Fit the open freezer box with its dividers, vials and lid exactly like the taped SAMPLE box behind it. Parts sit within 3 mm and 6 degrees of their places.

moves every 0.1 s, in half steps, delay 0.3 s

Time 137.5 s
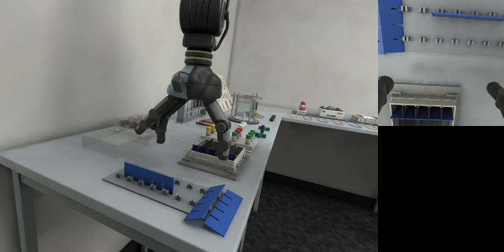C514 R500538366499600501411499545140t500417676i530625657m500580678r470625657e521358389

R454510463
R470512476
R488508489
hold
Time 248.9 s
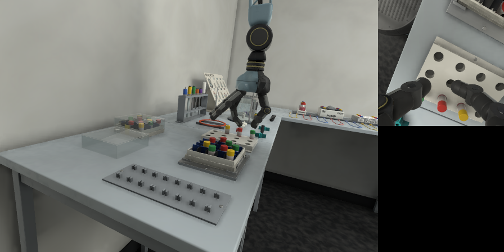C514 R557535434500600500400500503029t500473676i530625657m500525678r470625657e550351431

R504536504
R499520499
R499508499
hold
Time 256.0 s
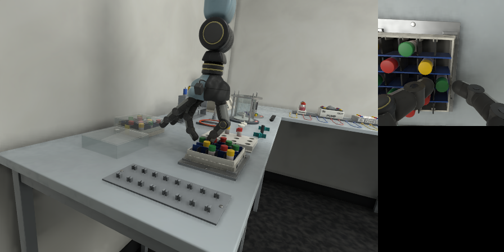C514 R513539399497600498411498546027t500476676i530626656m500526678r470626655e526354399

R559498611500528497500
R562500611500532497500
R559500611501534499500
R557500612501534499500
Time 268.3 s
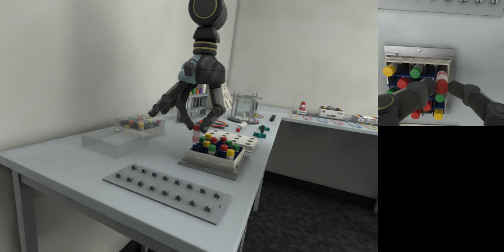C514 R507532386500600500411500545015t500481676i530626655m500519676r470627655e523348381

R500500500
R500506500501502501500
R501518499
R501528499
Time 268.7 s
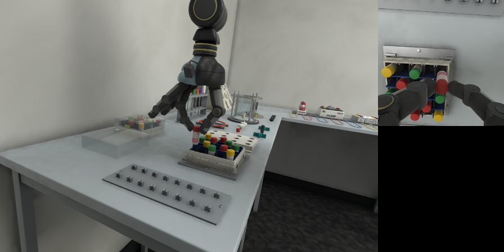C514 R507532386500600500411500545015t500481676i530626655m500519676r470627655e523348382

R500536500
R501536501
R501532501
R500524500
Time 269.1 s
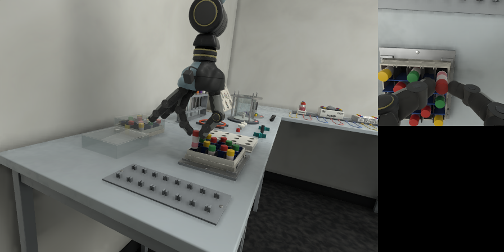C514 R507536386499600500411499546015t500481676i530626655m500519676r470627655e521351381

R500516500
hold
R500502500
hold
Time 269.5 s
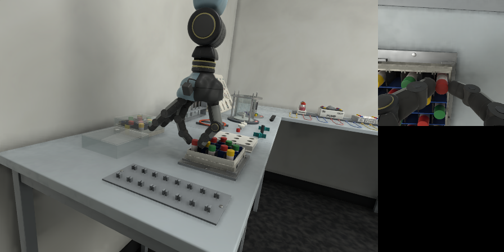C514 R507542386499600500411499546015t500481676i530626655m500519676r470627655e519358382

hold
Rt500497499m500502499
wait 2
Rt500496500m500503500
Rt500496500m500504501
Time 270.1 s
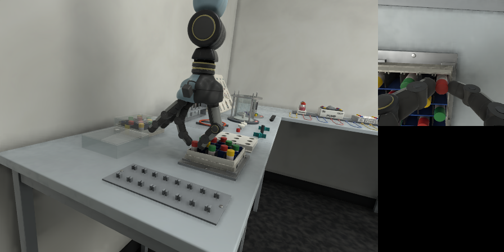C514 R507542386499600500411499546016t500481676i530626655m500520676r470627655e518358382

Rt500497501m500502501
Rm500499501
hold
Rm500499501
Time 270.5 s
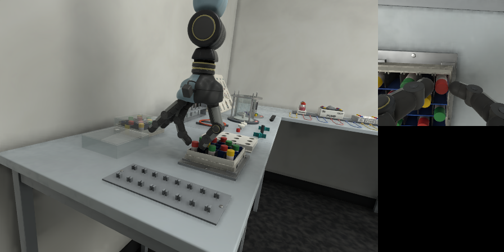C514 R507542386499600500411499546023t500477675i530626655m500523675r470627655e518358382

hold
hold
R497476503t500497500i500498501m500503502r500498502
R487456503t500493500m500507502
R452458516t500490500i500499501m500510501
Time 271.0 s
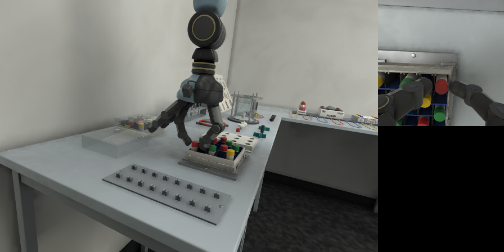C514 R507542386499600500411499546025t500475676i530626655m500523677r470627655e518358382

R416480526t500488500m500511500
R389494535499500499500t500488500m500512500e498516515
R382498536t500488500m500512500e493526517
R383496537t500488500m500512500e489534512
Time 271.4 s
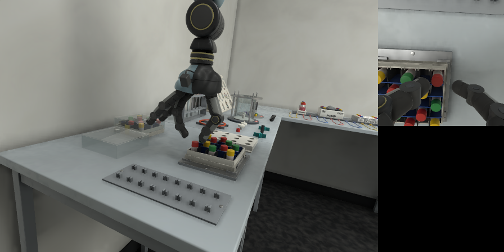C514 R501536388499600500411499546039t500468676i530625656m500530678r470625656e520353382

R382498533t500487500m500512500e487538506
R382500533t500487500m500512500e486544505
R388498533t500487500m500512500e484548503
R401496530499500501500t500487500m500512500
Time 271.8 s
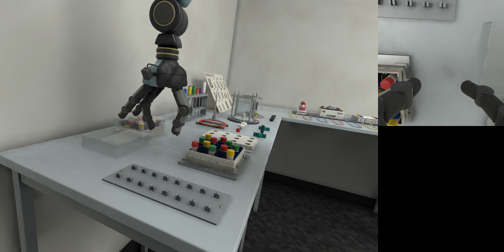C514 R477535396500600500411500546065t500455676i530625657m500544678r470625657e518360384

R415498525t500487500m500512500
R435506520t500487500m500512500
R454512514t500487499m500512499
R477508507t500486499m500512499
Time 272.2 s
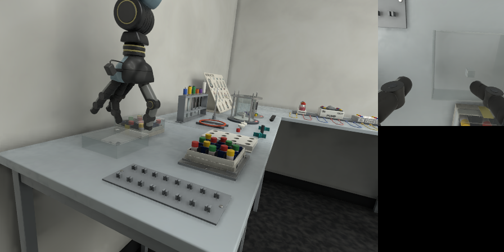C514 R456534402500600499411501546093t500441677i530625657m500558678r470625657e516370386

Rt500488500m500512500
Rt500488500m500512500
Rt500490500m500512500
Rt500487500m500511500
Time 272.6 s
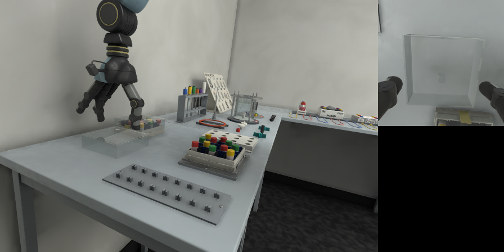C514 R447536405500600499411501546122t500426676i530625657m500572678r470625657e514375386

Rt500492501m500509500
R500500500t500496501
Rt500497499
Ri500495504r500495504
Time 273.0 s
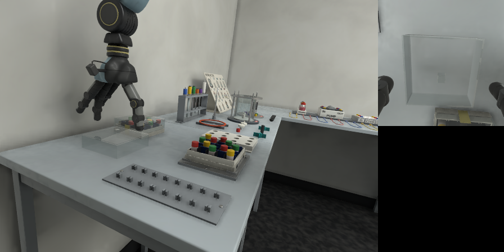C514 R447536405500600499411500546152t500413676i530625657m500587678r470625657e515375386

Rt500497499i500485512r500485511
Ri500474517r500475517
Ri500471517r500473516
Ri500478511r500478511
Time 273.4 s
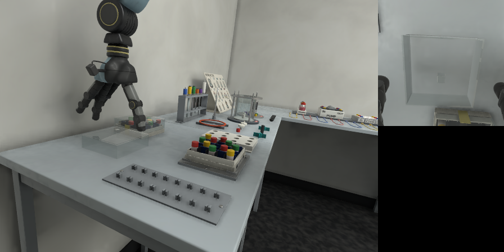C514 R447536405500600499411500546152t500409676i530623659m500591678r470622659e514375386

Rr500487506
hold
hold
R500518500t500502500i500497501m500498500r500497501
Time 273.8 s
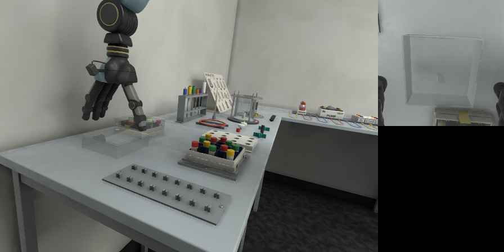C514 R447536404500600499411500546152t500407676i530593677m500591678r470594676e514375386

R500536500501498499500t500501501i500498501m500499501r500499501
R500550500t500506503i500495502m500496502r500496502
R499550499t500501500i500498500m500499500r500499500
R500542500t500502500i500499500m500499500r500499500
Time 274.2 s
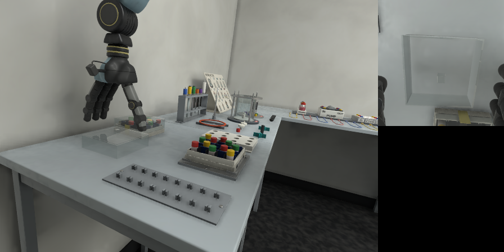C514 R447538405500600499411500546152t500408676i530590678m500590678r470590678e514378386

R500530500t500509503i500496501m500496501r500496501
R500516500t500518505i500490503m500491503r500491503
Rt500521505i500489503m500489503r500489503
Rt500515503m500492502r500492502
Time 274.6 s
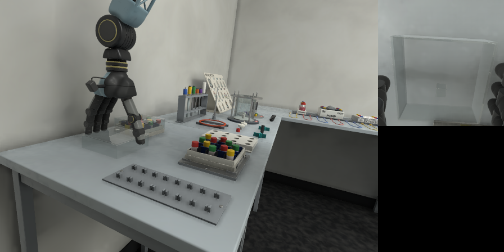C514 R447547405501600500411501545152t500411677i530587678m500588679r470588679e512386386

Rt500507501m500496501r500496501
Rt500500499i500498501m500499500r500499500
Rt500507502i500494502m500496501r500496501
Rt500518503i500490502m500491502r500491502
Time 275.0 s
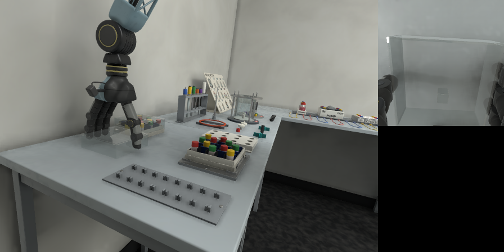C514 R447549404500600500411500545136t500422680i530581680m500582681r470581681e512386386

Rt500520504i500489502
Rt500521503i500487502m500489502r500489502
Rt500521502i500487502m500489502
hold
Rm500489502r500489502
R500494500
R500472500
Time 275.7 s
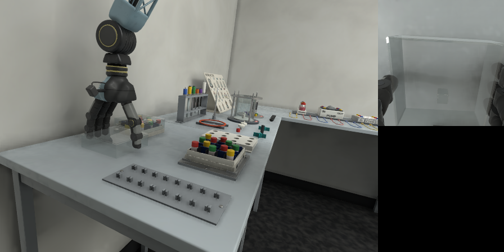C514 R447549404500600500411500545134t500423679i530580680m500580680r470580680e512386386

R506446500
R527424497
R557418492
R590438487499500499500
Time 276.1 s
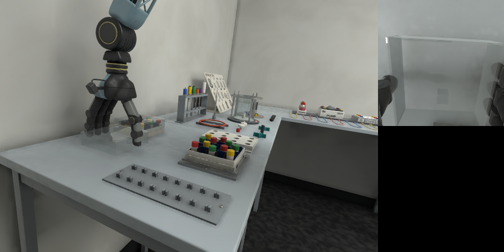C514 R447544404500600500411500545134t500423679i530580680m500580680r470580680e513381386

R616468483
R630490481496502498500
R630494481495502497500
R631494482
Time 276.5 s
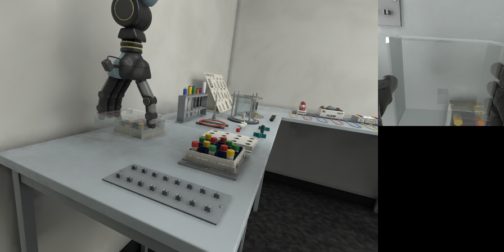C514 R464532402500600500411500545134t500423679i530580680m500580680r470580680e518362386

R630494481496500496500
R629492482496500498500
R627494480496500498500
R621494483
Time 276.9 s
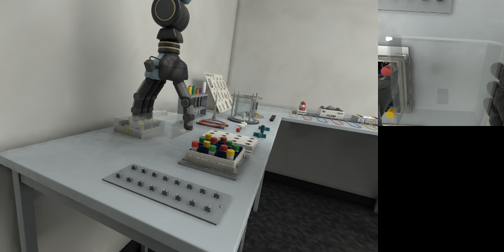C514 R487531398500600498411501545134t500423679i530580680m500580680r470580680e523354390

R610496482497500497500
R590502487497500497500
R569514490
R537524497
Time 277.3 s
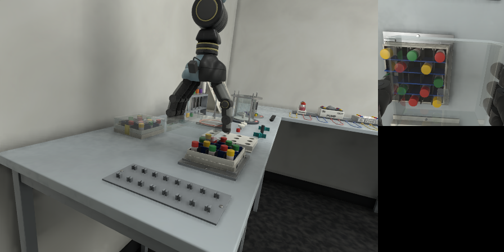C514 R512529394500600496411502545134t500423679i530580680m500580680r470580680e528347395

R511530498
R500520500499500499500
hold
hold
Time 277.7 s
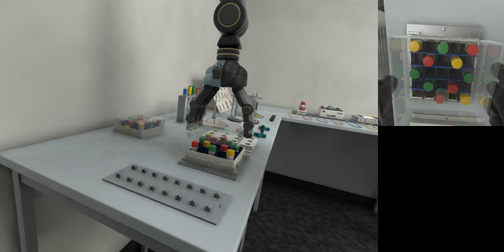C514 R524534393501600494411504545134t500423679i530580680m500580680r470580680e529349399

hold
hold
R500502500
R500506500
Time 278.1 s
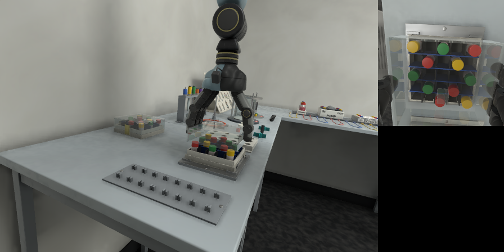C514 R524535393502600494411504545134t500423679i530580680m500580680r470580680e529350400

R500510500
R499512501
R499512501500498500500
R500512500
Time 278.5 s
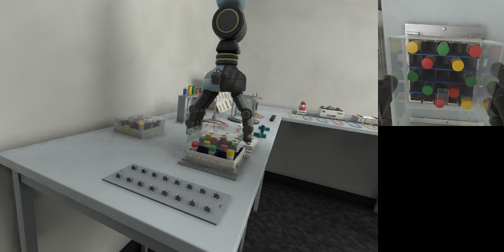C514 R524536393502600494411504545134t500423679i530580680m500580680r470580680e528352400

R500512500
R500512500
R501508499
R503504495
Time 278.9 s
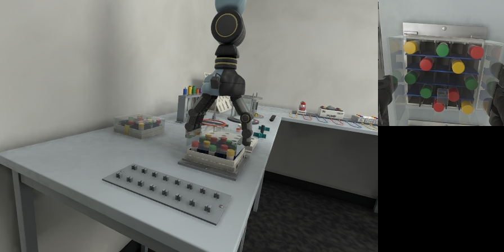C514 R524538393502600494411504544134t500423679i530580680m500580680r470580680e527354400

R503504492504500502500
R503508492508500503500
R500510494510500505500
R500508497507500502500
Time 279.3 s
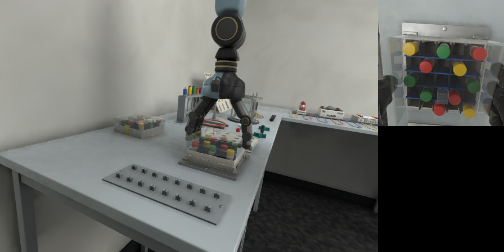C514 R524540392501600495411504545134t500423679i530580680m500580680r470580680e526356399

R500508500504500502500
R500512503
R500516503
R501518501
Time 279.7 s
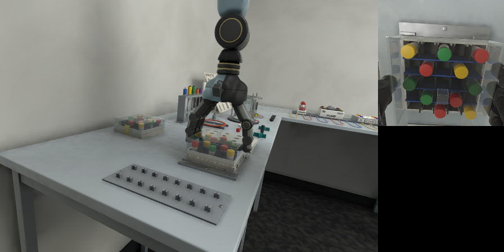C514 R524541391500600499411500545134t500423679i530580680m500580680r470580680e523357393

R500520500
R500522500
R500522500
R501518501
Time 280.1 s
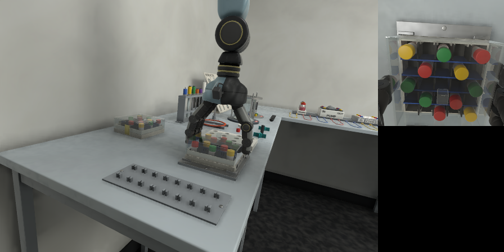C514 R524543391499600500411499545134t500423679i530580680m500580680r470580680e522359392

hold
hold
R500512500t500514503i500492502m500492502r500493502
R500508500t500504501i500498501m500498501r500498501
Rt500499500i500501500m500501500r500501500
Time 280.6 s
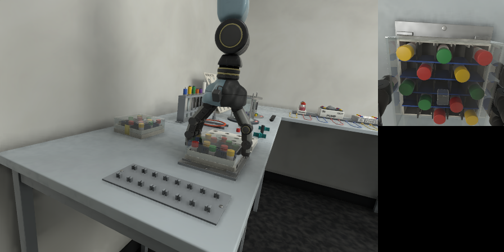C514 R524544391499600500411499545134t500423679i530580679m500580680r470580680e521360393

hold
Ri500501500m500501500r500501500
R501504501t500500501
Rt500500501i500501501m500501501r500501501
hold
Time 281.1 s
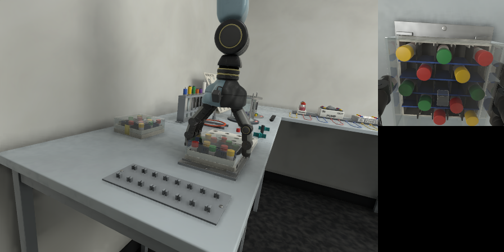C514 R524545391499600500411499545139t500420678i530582679m500582680r470582680e521360392

hold
Ri500499500
Rt500502501
hold
Rt500496498i500504498m500504498r500504498
Rt500499499i500502499m500503499r500503499
Rt500502500i500499500m500501500r500501500
Rt500495498i500500499m500499499r500499499
hold
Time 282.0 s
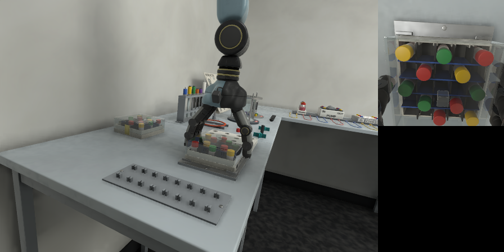C514 R524545392499600500411499545143t500418679i530584679m500585680r470585680e521360392

Ri500502499
hold
hold
R500478500
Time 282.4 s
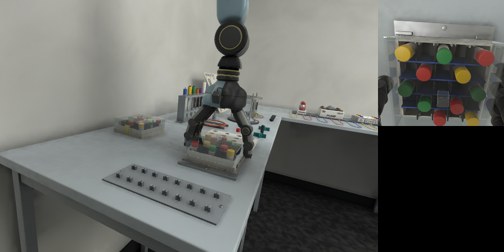C514 R524545392499600500411499545148t500414677i530585678m500585679r470585679e521361393

R500454500
R499426499
R501414499
R497410500
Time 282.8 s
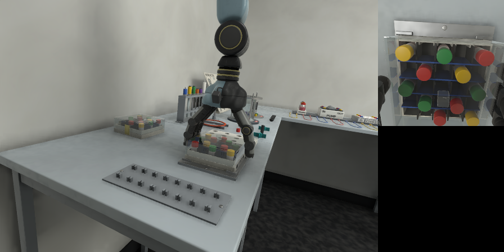C514 R524544392499600500411499545150t500412676i530586678m500585678r470585678e521359393

R500418500
R500434500
R500450500
R500472500
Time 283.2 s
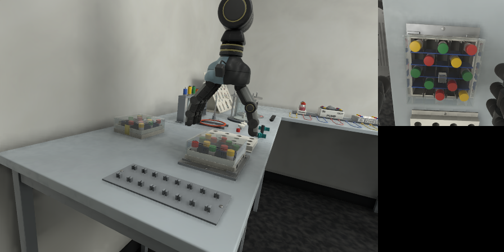C514 R524525391499600500411499545150t500412676i530586678m500585678r470585678e530339389

R499488501
hold
hold
hold
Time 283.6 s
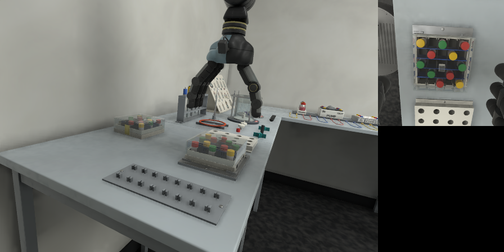C514 R524517391499600500411499545150t500412676i530586678m500585678r470585678e534333388

hold
hold
hold
hold
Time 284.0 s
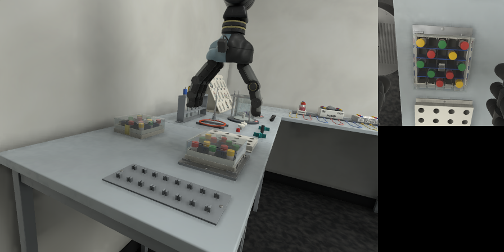C514 R524517392499600500411499545150t500412676i530586678m500585678r470585678e534332388

hold
hold
hold
hold
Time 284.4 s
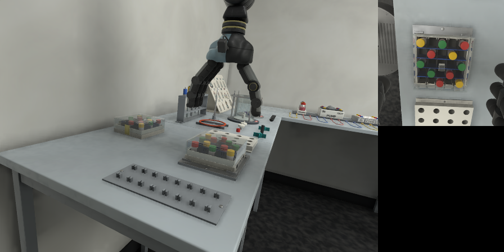C514 R524517392499600500411499545150t500412676i530586678m500585678r470585678e534332388

hold
hold
hold
hold
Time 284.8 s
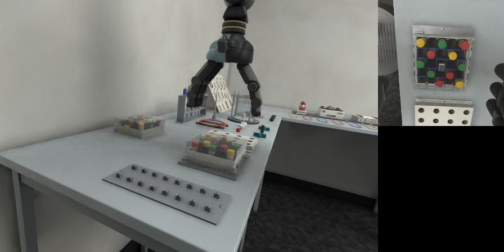C514 R524517392499600500411499545150t500412676i530586678m500585678r470585678e534332388

done
